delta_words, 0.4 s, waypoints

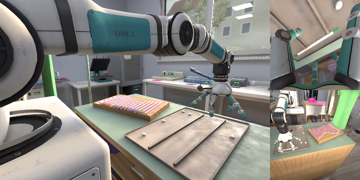R 408 248 635, 1 100 1, 76 -2 65, 115, tips 0 -68 147, 113 -37 129, 38 52 147, -38 52 147, -113 -36 129. Base. Camera 299, 0 21 98, 100 2 0

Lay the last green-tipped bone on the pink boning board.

R close 31t500513500i500500500m489485500r511485500l500500500 B500500500
